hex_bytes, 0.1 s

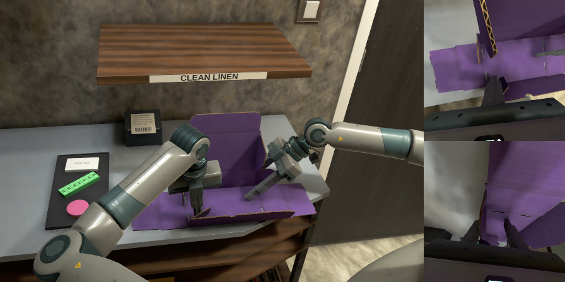R 151 807 882, -66 74 -10, 17 2 -99, 57. L 10 788 766, 10 98 18, 98 -13 17, 0. Base. Camera 827, 4 59 81, 100 -6 0

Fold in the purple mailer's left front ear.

8008008008008008008F67F480F8037FB7F9800FFF800800800
